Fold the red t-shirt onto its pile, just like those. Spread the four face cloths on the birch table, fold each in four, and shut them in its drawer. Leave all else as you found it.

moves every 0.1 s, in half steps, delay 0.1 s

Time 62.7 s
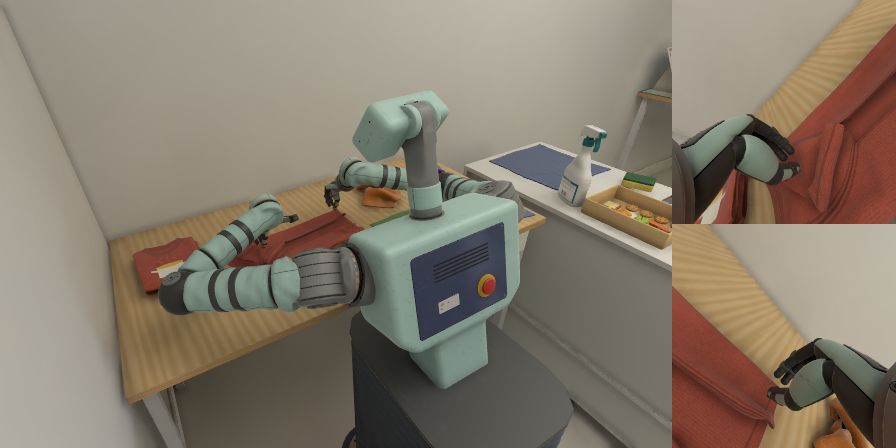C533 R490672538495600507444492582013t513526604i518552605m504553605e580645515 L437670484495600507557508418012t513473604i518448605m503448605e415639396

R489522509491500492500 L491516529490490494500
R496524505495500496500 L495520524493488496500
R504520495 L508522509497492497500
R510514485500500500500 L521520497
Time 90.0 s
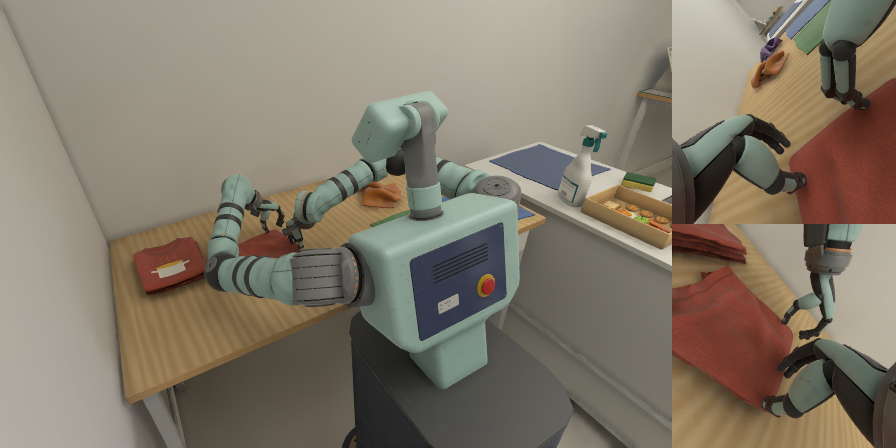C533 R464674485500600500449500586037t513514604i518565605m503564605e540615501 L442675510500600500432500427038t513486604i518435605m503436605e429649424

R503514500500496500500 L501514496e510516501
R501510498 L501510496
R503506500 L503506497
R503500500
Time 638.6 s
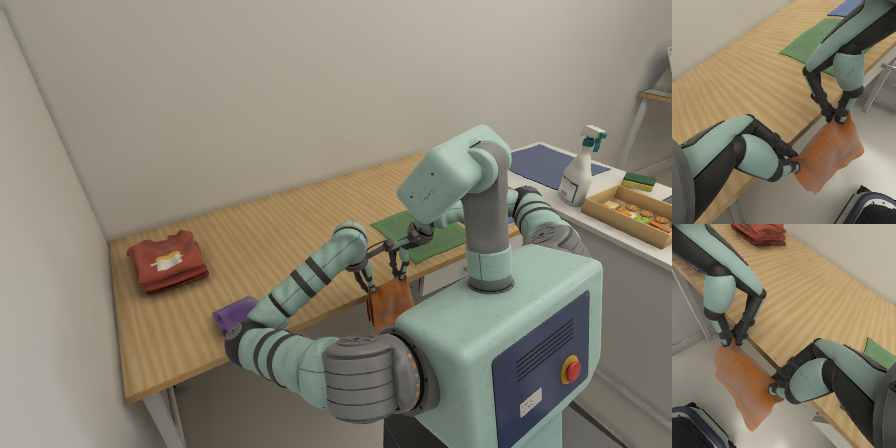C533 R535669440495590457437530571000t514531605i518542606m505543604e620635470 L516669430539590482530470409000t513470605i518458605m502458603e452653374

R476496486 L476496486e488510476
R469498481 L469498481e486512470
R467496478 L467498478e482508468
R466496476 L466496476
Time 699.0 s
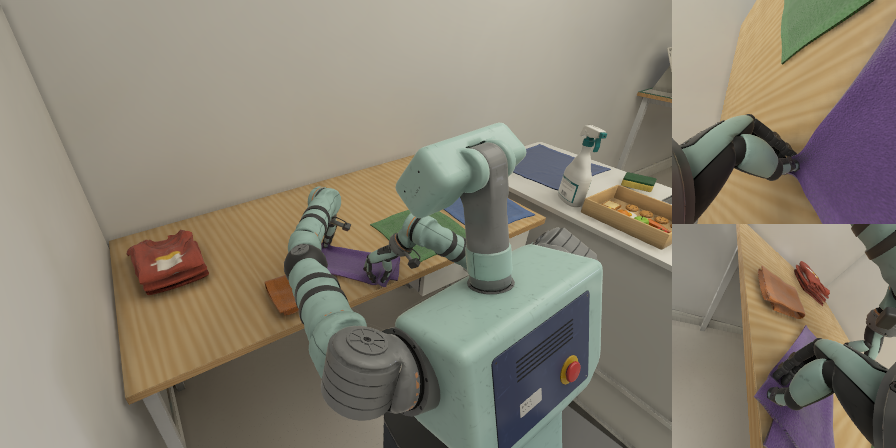C533 R522682453498600500404498527011t512527604i518549606m504551605e608677450 L486680493475596489474482405000t513469605i518457605m504461606e480629403

Rt500504500i500495500
R501500498t500505500i500495500m500495500
Rt500506500i500494499m500495500
Rt500507499i500493498m500495500
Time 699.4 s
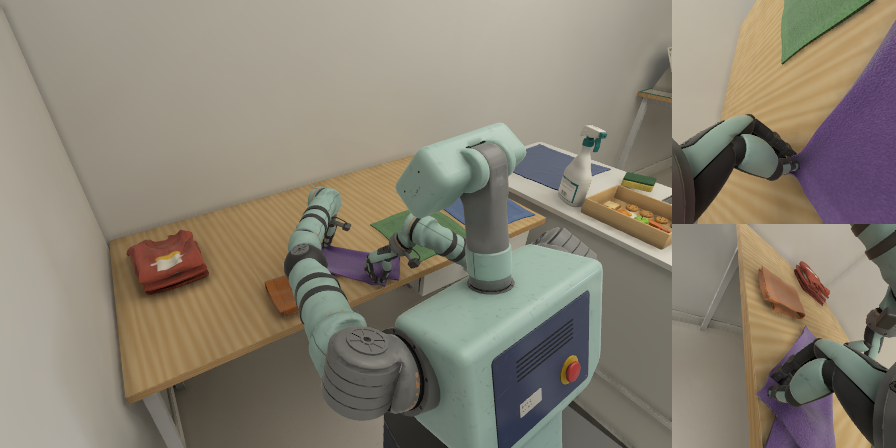C533 R522682453498600500404498527005t513529605i518545606m504547605e608677450 L486680493475596489474482405000t513469605i518457605m504461606e480629403

Rt500502499i499497499m500494500
Rt500502499m500494500
Rt501511497i498492497m500497498
Rt502525491i498484493m500495496
Rt504536482i497476487m501491493
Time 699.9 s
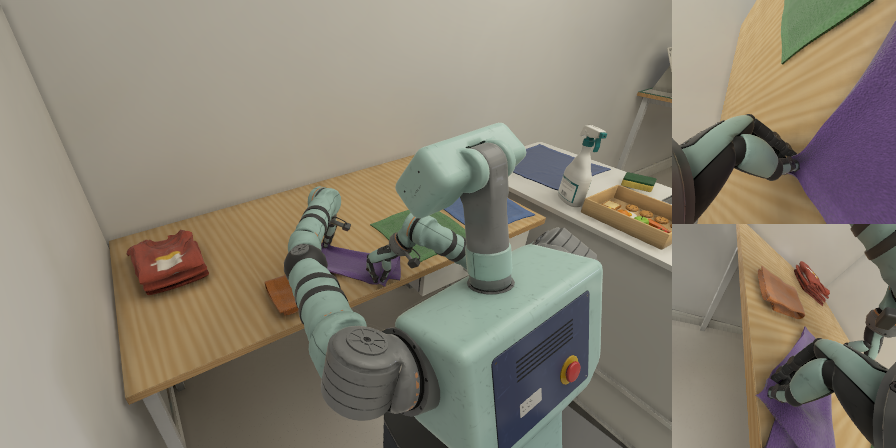C533 R522682453498600500404498527002t512529605i518544606m503543606e608677450 L486680493475596489474482405000t513469605i518457605m504461606e480629403

Rt505537480i497474486m501490494
hold
R499500497
hold
hold
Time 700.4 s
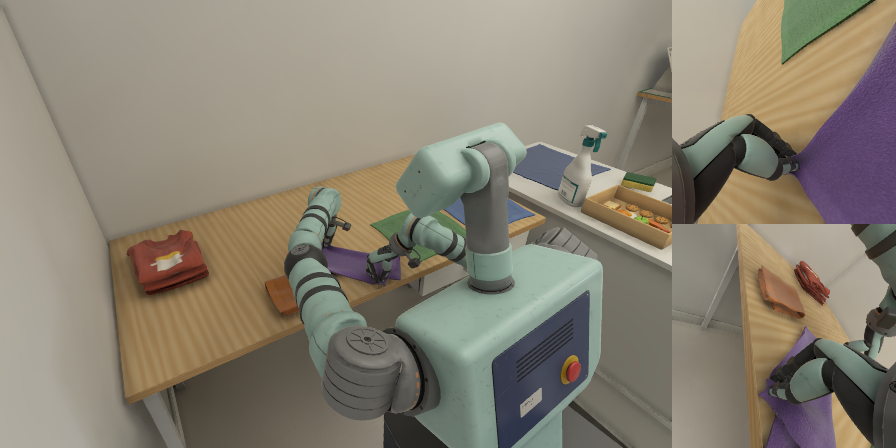C533 R523682453498600500404498527000t513530605i518544606m507543604e608677450 L486680493475596489474482405000t513469605i518457605m504461606e480629403

R499502497
hold
R499500497
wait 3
R499502497
hold
hold
R499500497
hold
hold
R499492497500498500500
R500482500
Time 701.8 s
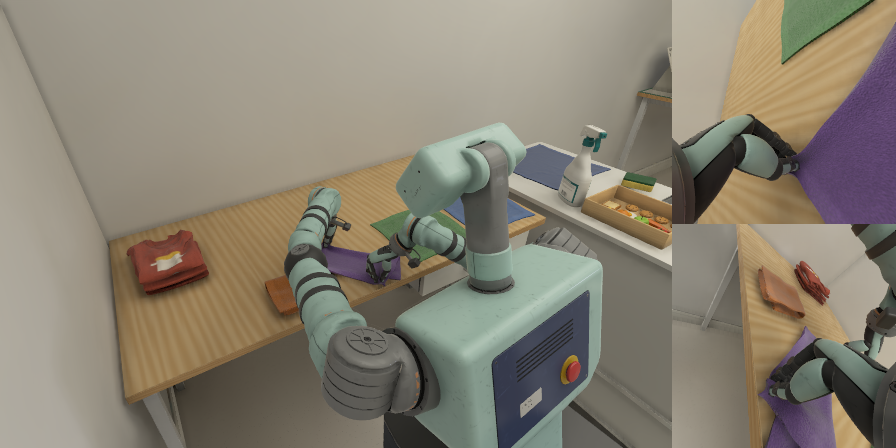C533 R523682453498600500404498527000t513530605i518544606m507543604e608677450 L486680493475596489474482405000t513469605i518457605m504461606e480629403

R501476503500498500500
R502470504500496500500
R502468504500496500500
R503470507500496500500
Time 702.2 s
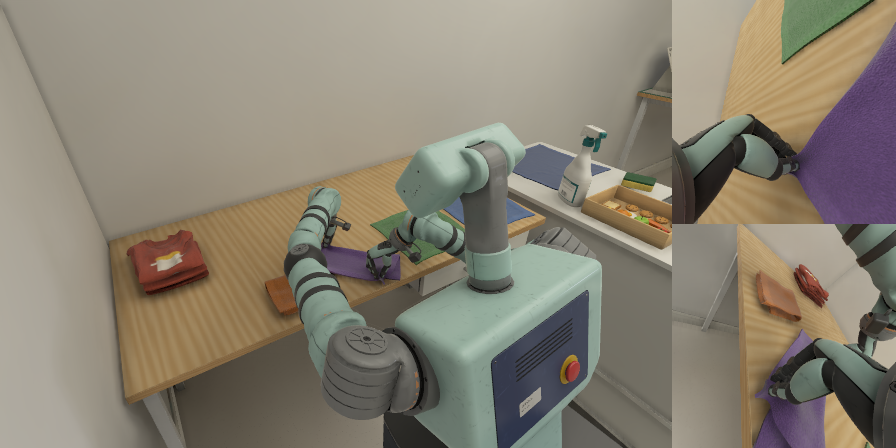C533 R523678454499600500403499525000t513530605i518544606m507543605e608673453 L486680493475596489474482405000t513469605i518457605m504461606e480629403

R505472511503494499500
R506472513506494499500
R506474516507494500500
R509476518508494498500e499488509
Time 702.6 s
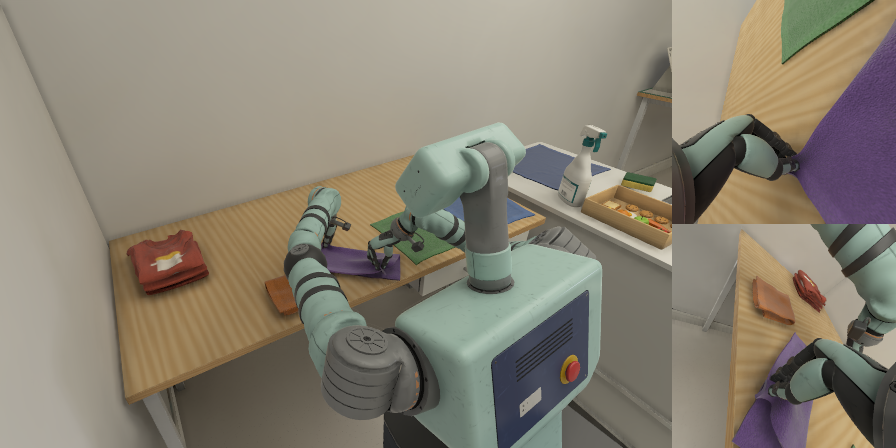C533 R524672457499600502402498521000t513530605i518544606m507543605e608669457 L486680493475596489474482405000t513469605i518457605m504461606e480629403

R509478518511494498500e498490506
R508482520511496498500e501490506
R509484518511496498500e501492506
R507488514508496498500
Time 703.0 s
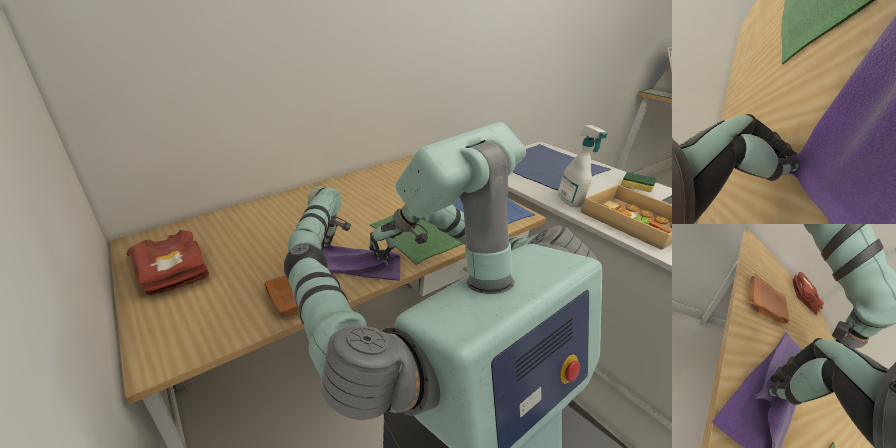C533 R526668462500600509401498517000t513530605i518544606m507543605e609666459 L486679493475596489474482405000t513469605i518457605m504461606e480629403

R503492507506498499500
hold
hold
R507500497500502500500
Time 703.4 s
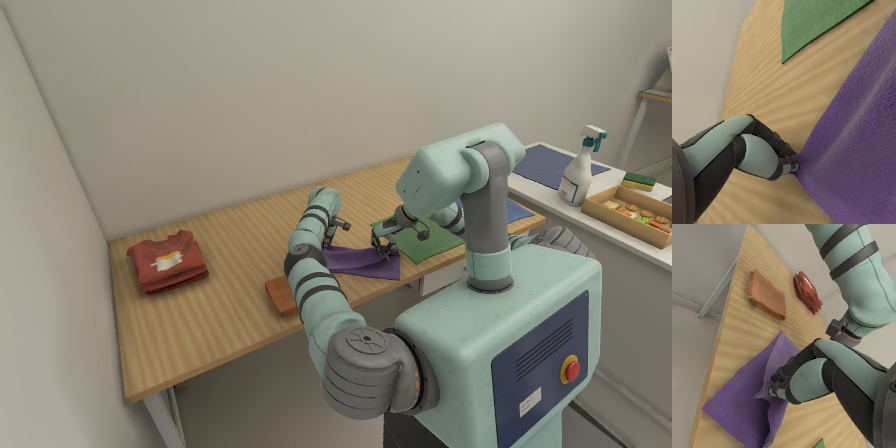C533 R527666464500599514401498515000t513530605i518544606m507543605e609665459 L486680493475596489474482405000t513469605i518457605m504461606e480629403

R513506494500506500500
R514510493497506501500
R514510493497506501500
R513512492494506501500
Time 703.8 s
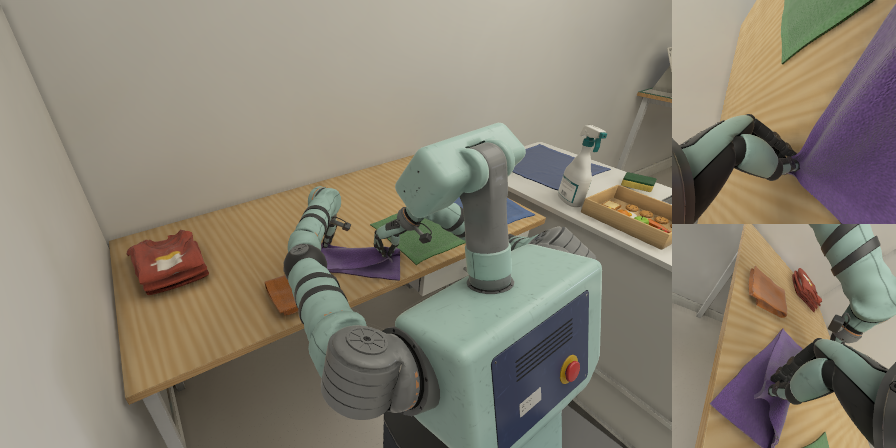C533 R529668464501599513402498518000t513530605i518544606m507543605e612666458 L486680493475596489474482405000t513469605i518457605m504461606e480629403

R511514491494506501500
R504516491493504500500
R499518490492500502500
R496520488491500503500
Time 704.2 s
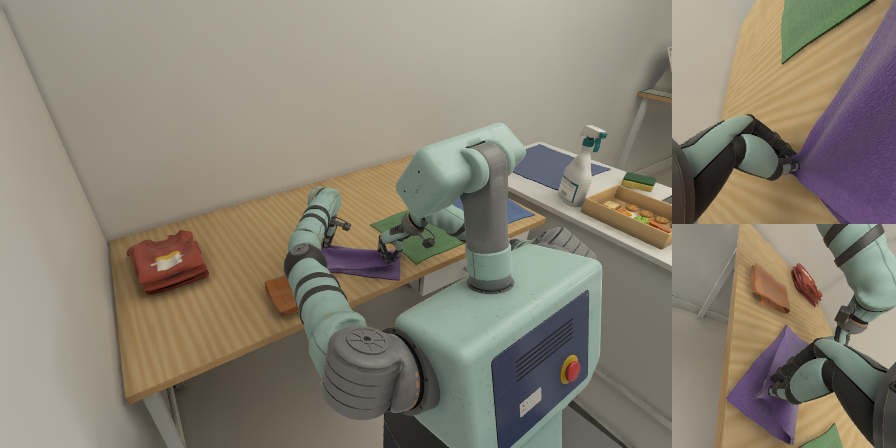C533 R531672462500600508402499522000t513530605i518544606m507543605e615669456 L486680493475596489474482405000t513469605i518457605m504461606e480629403

R492518487489500502500
R493516488
R497516491497500501500
R497514493e495520482
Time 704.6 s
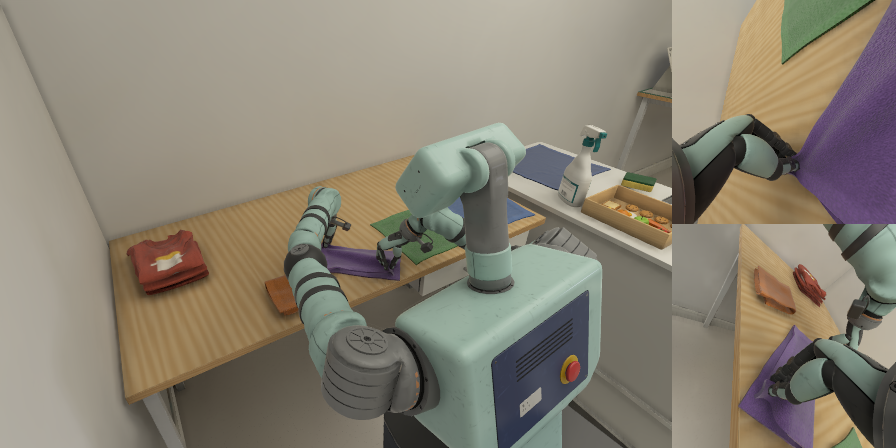C533 R530677460499600501402499522000t513530605i518544606m507543605e615672453 L486680493475596489474482405000t513469605i518457605m504461606e480629403

R499512494
hold
hold
hold
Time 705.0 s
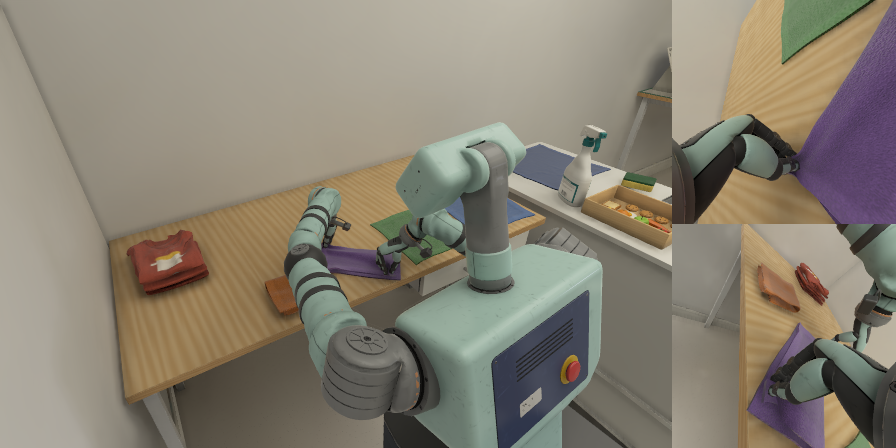C533 R530680459499600501402498522000t513530605i518544606m507543605e615675450 L486680493475596489474482405000t513469605i518457605m504461606e480629403

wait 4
R501498496
R501500491
R503500488499500502500
R503500488
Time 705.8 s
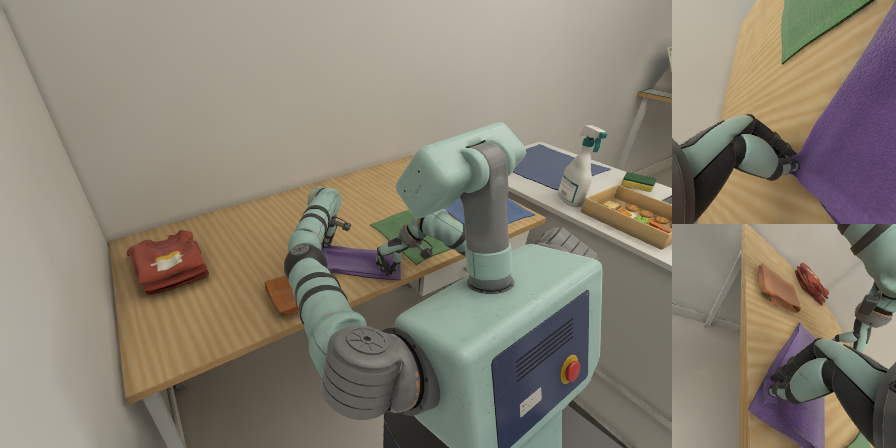C533 R530680458498600501402498522000t513530605i518544606m507543605e615675450 L486680493475596489474482405000t513469605i518457605m504461606e480629403

hold
hold
hold
Rt504533482i497477488m497492495 Lt504468483i498521489m501510493
Rt502517492i499492495m497501498 L501494496t501485493i499505496m500497498
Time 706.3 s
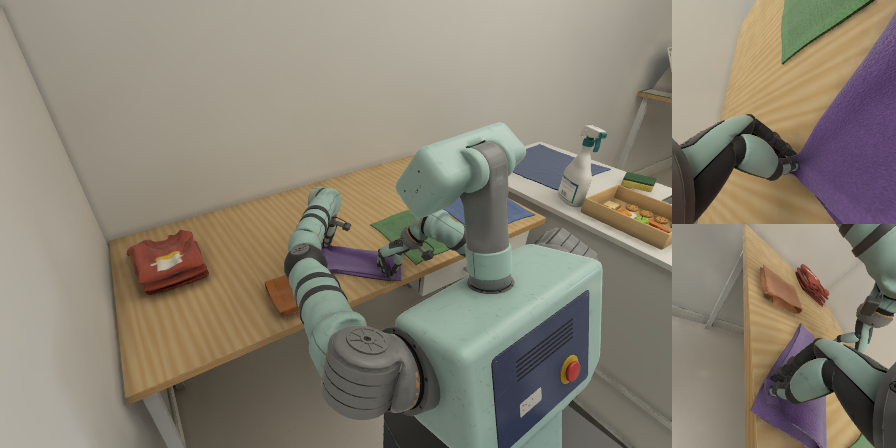C533 R530681457498600500402498522000t513530605i518544606m507543605e616676449 L486680493475596489474482405000t513469605i518457605m504461606e480629403

Rt501494499i500511500m498515501 L499492497t500509499i500486500m500482500
Rt502484500i499519500m500515501 Lt499519500i500479500m500473501
Rt502480500i499519499m500517501 L502494497t499522500i500479499m500477499
Rt500485500i499515499m500511500 L502494497t499516500m500487499
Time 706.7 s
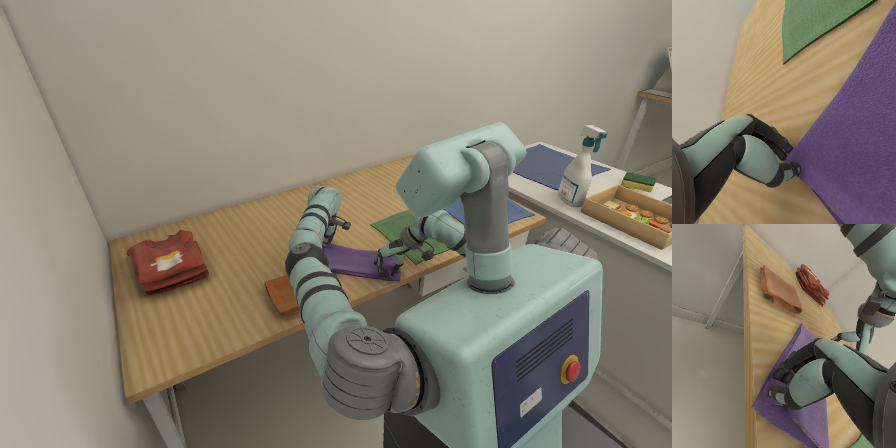C533 R530681457498600500402498522018t513524604i518555606m504556605e616676449 L486679493475596489474482405023t513478604i517443606m503441606e481629403

Rt500494500i500506499m500506500 Lt500506500i500494500m500496499
Ri500502500 L501494496i500499500
L499494497t500499500
L499494497m500501500
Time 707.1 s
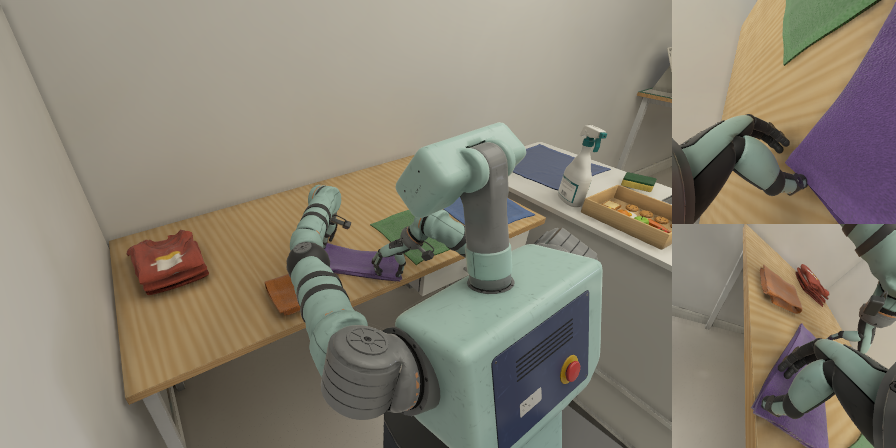C533 R530681457498600500402498522037t513514604i518564605m503563605e616676449 L486679494475596489474482405042t512488604i517433605m503434605e482628404

Lt500499500
hold
L502496494
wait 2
R501478498t500497500i500502500m500503500 L499480497t500501500m500499500
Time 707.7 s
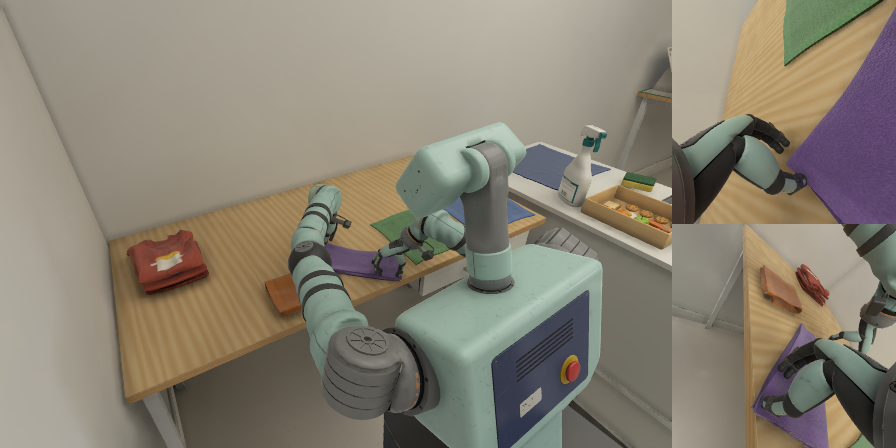C533 R530681457498600500402498522037t513515604i518564605m503563605e616676449 L486678494475596489474482405040t513487604i517434605m503434605e483628404

R502462501 L500464500
R502460504t500498500 L501460498
R501466506 L502466497
R500472507 L501474496
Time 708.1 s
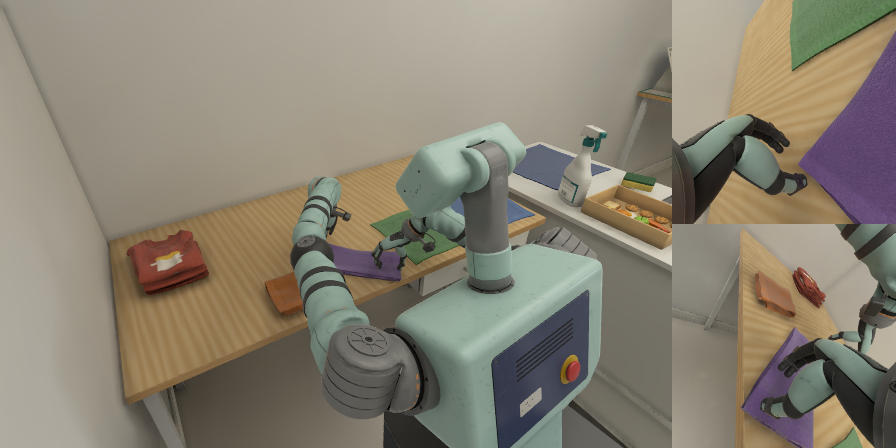C533 R531674458498600500402498522041t513512604i518566605m503566605e616671453 L486672495475596489474482405041t512488604i517434605m503434605e484625405

R500478507 L500480493501498498500
R499480512500502500500 L499484490502494497500
R499482516497506501500e491494506 L500484486502492497500
R498482518497508501500 L499484483502490494500
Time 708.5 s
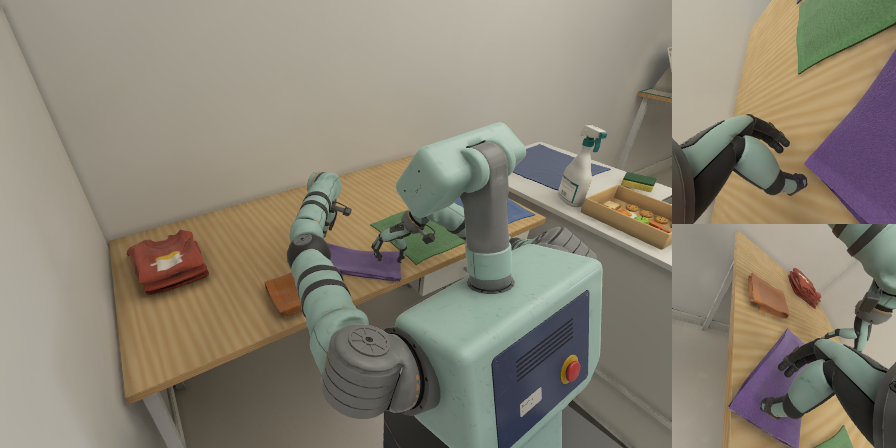C533 R531670461498600500403498523041t513512604i518566605m503566605e615667457 L486668494477597489476483404041t512488604i517434605m503434605e482623404

R498482521497508501500 L501484481503486492500
R496484524497508501500 L501486477503482492500
R497484527497512501500 L500488471502480489500
R496486528496514502500 L502488468503478488500
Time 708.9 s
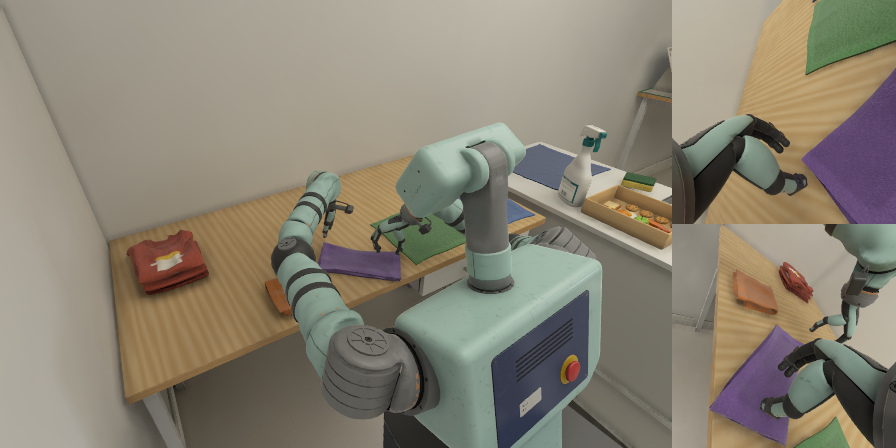C533 R530667467497600497405498530041t513512604i518566605m503566605e614665459 L487666491484598489487486402041t512488604i517434605m503434605e475623402

R493488532493514503500 L502488465504476486500
R493488536493516503500e483498503 L499490461506472484500e456498473
R492488538496518502500 L500492457507470486500
R492492538496518502500 L501492455507470486500
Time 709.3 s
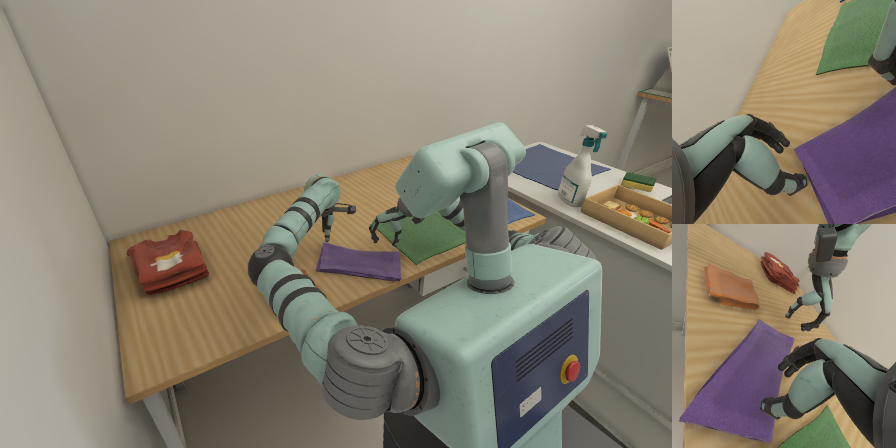C533 R529665475495600492409498541041t513512604i518566605m503566605e612663460 L487664483496600491506491401042t512488604i517434605m503434605e464623396

R492492538495520504500 L502492453508470484500
R492492538495520504500 L502494451510468485500
R492494538495518504500 L502496451512468486500
R493494536494518506500 L501496452511470488500
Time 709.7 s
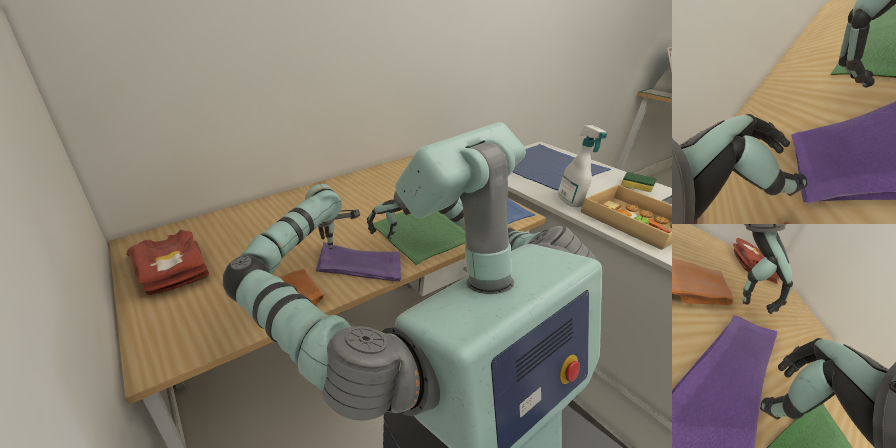C533 R527664484491599489416498554041t513512604i518566605m503566605e610662461 L488664473508600500529497404042t512488604i517434605m503434605e454623387

R492494533495518504500e481502499 L499496454509472489500
R493496529495516504500e479504498 L502496458509476489500
R495498526498514503500 L501498462508480491500
R497498515499508502500 L501498477505486496500
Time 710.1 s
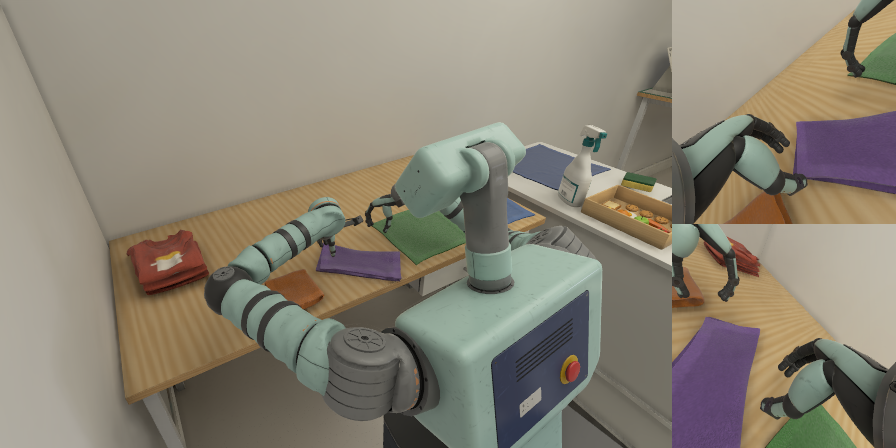C533 R525664491486598486423499564041t513512604i518566605m503566605e607662461 L488663464516598511547502412042t512488604i517434605m503434605e447624380

L501496491501496498500
hold
hold
hold
hold
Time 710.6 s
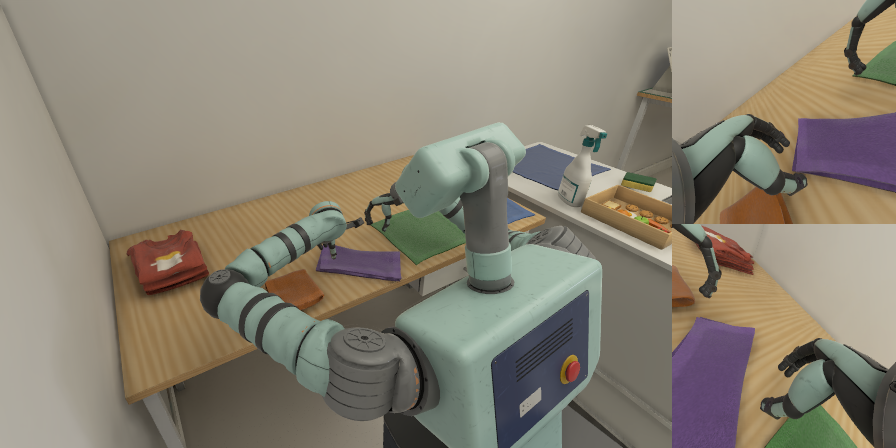C533 R525664493486598486425499566041t513512604i518566605m503566605e606661462 L488663463516598512550502414042t512488604i517434605m503434605e446624378

L500496500
L502498501
hold
L501496498
hold
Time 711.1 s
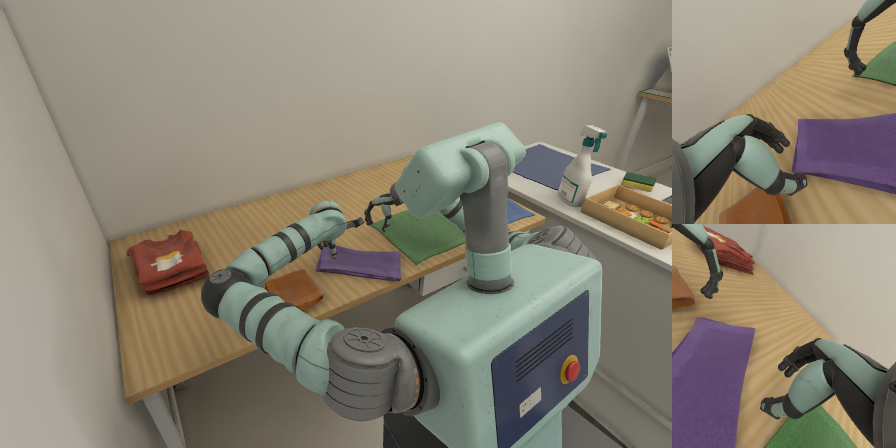C533 R525664493486598486425499566041t513512604i518566605m503566605e606662462 L489663463516598512550502414042t512488604i517434605m503434605e446624379

hold
R495496497500490500500 L511498495500492500500
R489496495501480503500 L519498493501484498500
R486496493499476504500 L524498492503480499500
R484496494498472503500 L527498492503478499500
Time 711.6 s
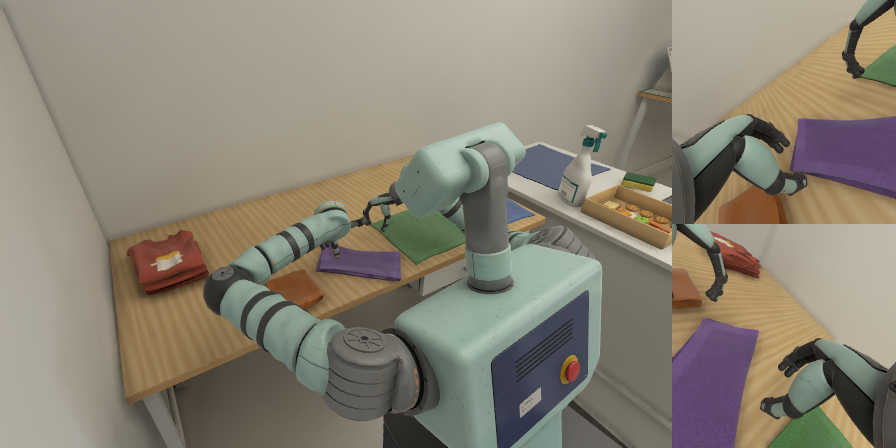C533 R523664492486598485420498560041t513512604i518566605m503566605e605661462 L491663463516598514555502417042t512488604i517434605m503434605e447624380

R484498494499470502500 L529498493503478499500
R484500492499470502500 L527498492503476499500
R482500491498468503500 L529500493503476499500
R481500492498468503500 L528502494503476499500
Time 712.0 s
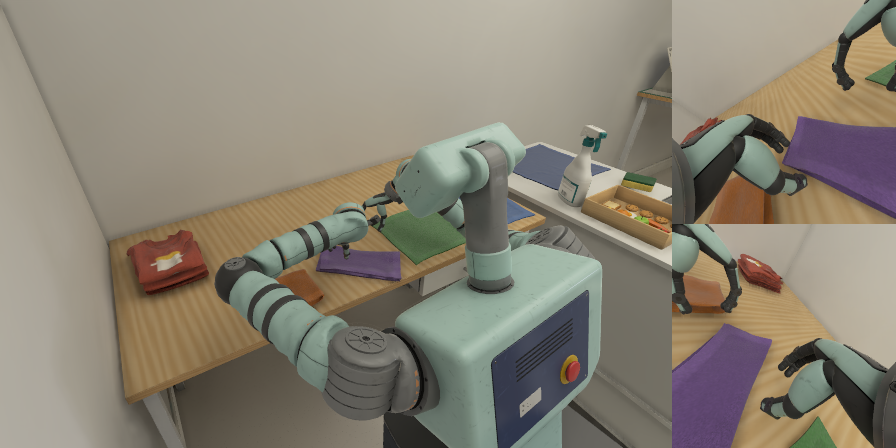C533 R520664491488597480409497541041t513512604i518566605m503566605e601660462 L497664461514597519569504428042t512488604i517434605m503434605e452622385

R483502493499472502500 L527502496503478499500
R484502492499474502500 L526502498503480499500
R485502490499476502500e468498498 L526504498501480498500
R485504490499478502500 L523506498500482500500
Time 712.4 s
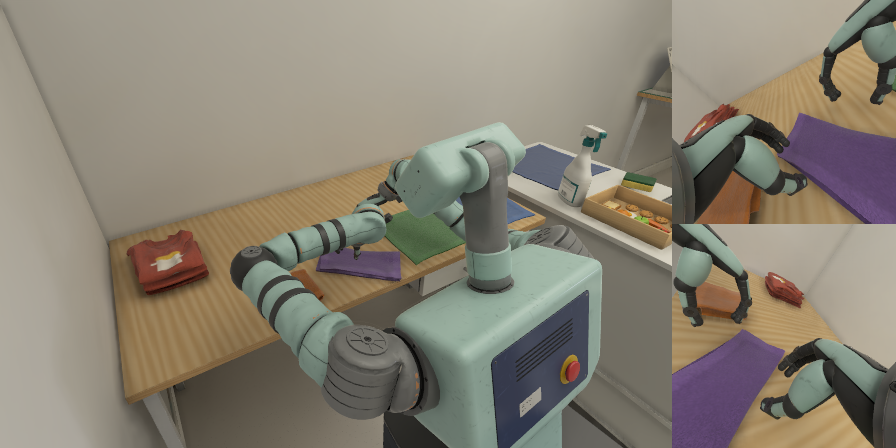C533 R516665490491597476402496519041t513512604i518566605m503566605e596659463 L502665461511597523581505441042t512488604i517434605m503434605e458620391

R487508491499482502500 L517508499502486501500
R487508491499484502500 L514506500503490499500
R489508491500488500500 L514508500503492499500
R491508492500492500500 L512510501500494500500
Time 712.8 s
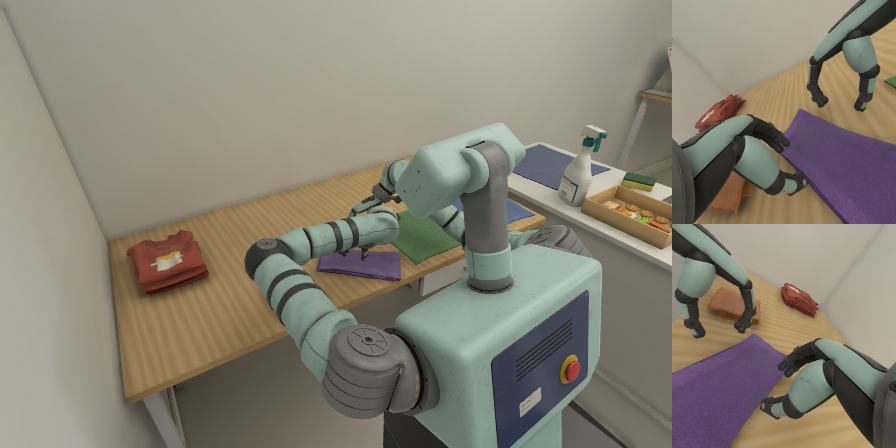C533 R513667488494596474400495504041t513512604i518566605m503566605e591659462 L507667462508596525587505451042t512488604i517434605m503434605e464619395

R493508493 L509510501500496500500
R494512494500498500500 L509512501
R496522492 L506524502
R498532489 L502532504
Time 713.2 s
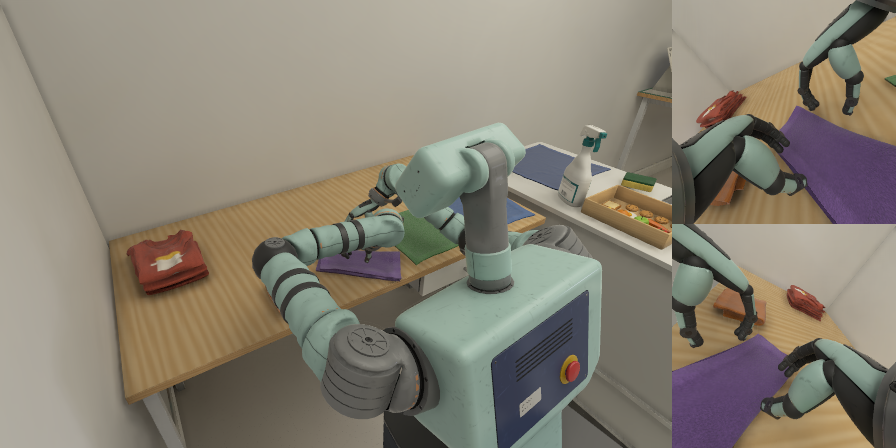C533 R511670487495596473400495500041t513512604i518566605m503566605e589659461 L509670463507596526589505454042t512488604i517434605m503434605e467621397

R499536490 L498534506
R501532491 L499532504
R500518493 L499518502
R501502496
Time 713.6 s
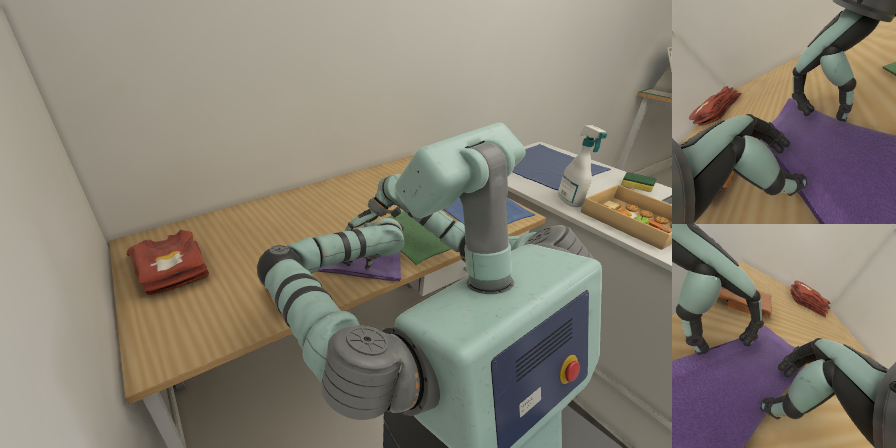C533 R511678486495596473400495499041t513512604i518566605m503566605e590664459 L509678465507596525589505454042t512488604i517434605m503434605e468626398

hold
hold
hold
R499498497 L501498498
R499500497 L501500498
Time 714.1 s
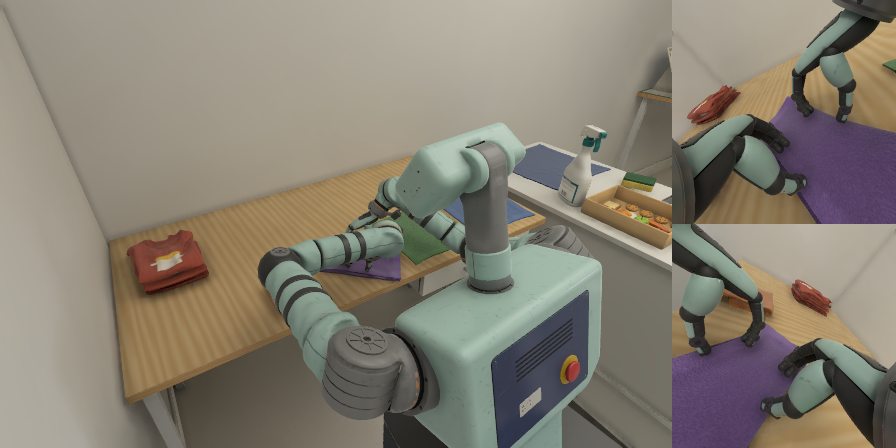C533 R511679485495596473400495500041t513512604i518566605m503566605e590664458 L509679465508596526588505454042t512488604i517434605m503434605e468627398

R501502496 L501502498
R501502496 L501502498
R501502496 L499502497
R499502494 L499502497
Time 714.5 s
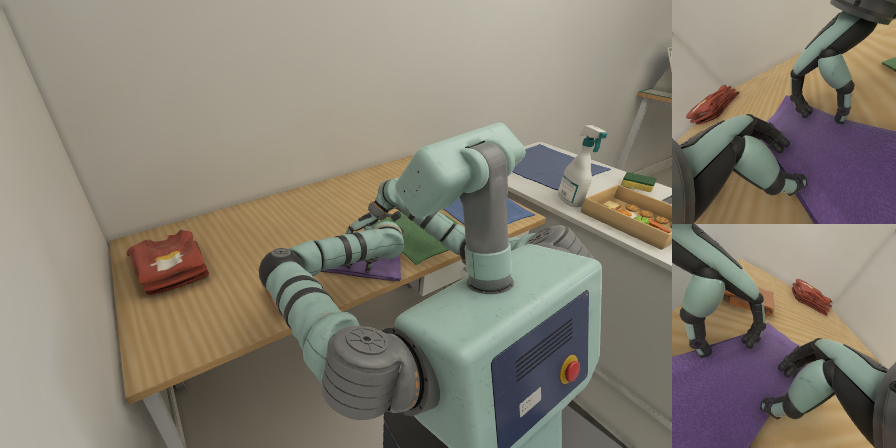C533 R511680485495596473400495500041t513512604i518566605m503566605e590665458 L509680465508596526588505454042t512488604i517434605m503434605e468628398

R499502494 L500500500
hold
R499498497 L499498497
hold
R499498497 Lm500499501
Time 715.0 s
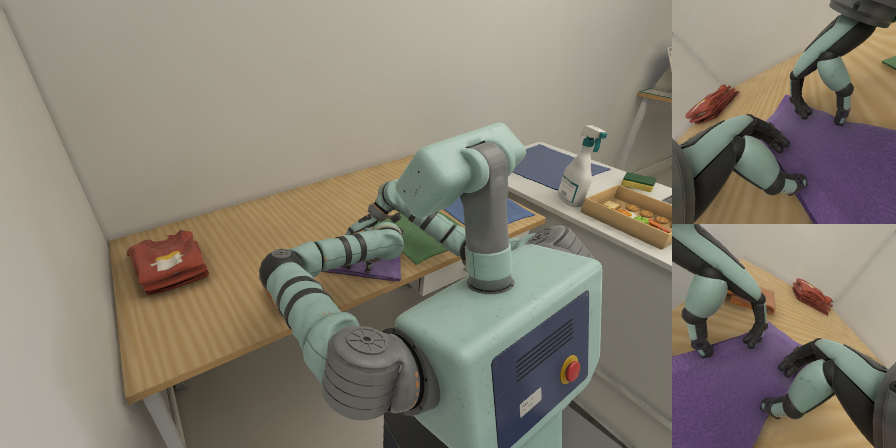C533 R511681485495596473400495500041t513512604i518566605m503566605e591666458 L509681465508596526588505454042t513488604i517434605m503433605e469628398

hold
L501498498
R499500497m500501500 L501500498
R499502497m500501501
R501502496
R501502496 L498500499
L500502500t500500501m501500500
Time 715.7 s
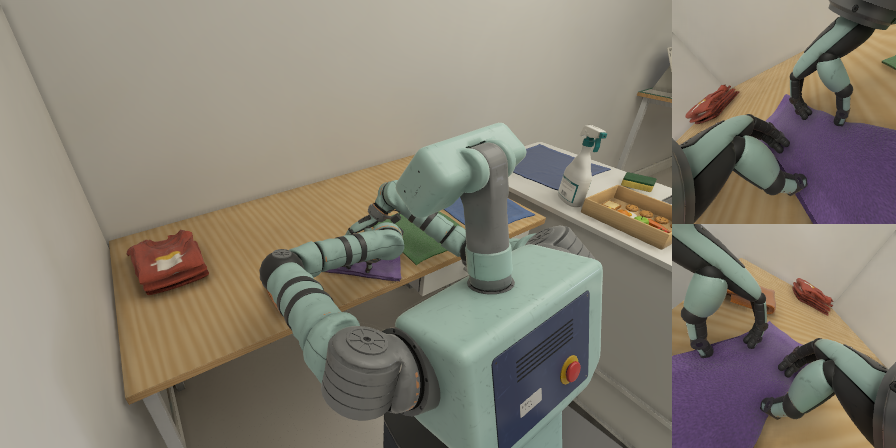C533 R511682485495596474400495500041t513512604i518566605m503566605e591666457 L509681465507596526588505454042t513488604i517434605m503433606e469628398

Rt500499501m500502501
Lt501500501
hold
Rt500499500
Lt501501500
Rt500502499i500498500m500498500 Lt501497499i500502500m499503500
Rt500505499i500496500m500495500 Lt500495499i500504500m499505500
Rt500505500
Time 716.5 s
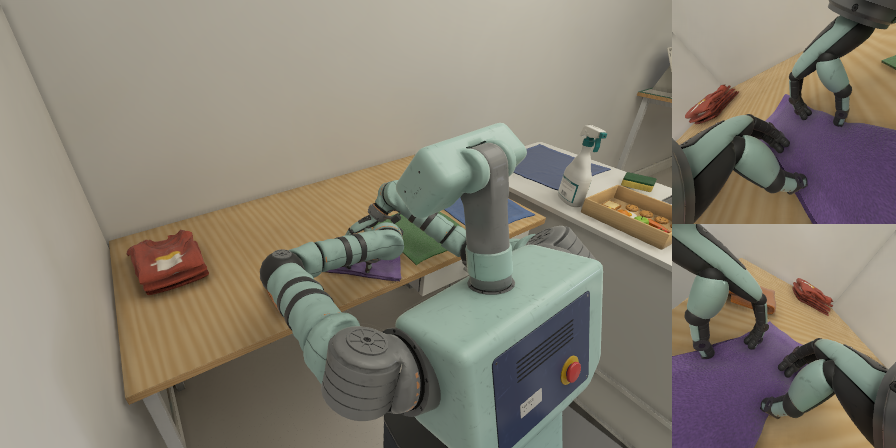C533 R511682485495596474400495500040t513513605i518565605m503566605e590666457 L509681465508596526588505454040t513487605i517435605m504434605e469629398

Ri500496500m500495500 L499500497t500495500i500504501m500505500
Rt500504500i500496500m500495500 Li500504500m500505500
Rt500504500m500495500 Lt500496500i500504500m500505500
Rt500505500i500496500 L501502498t499496500i500506500m500505500
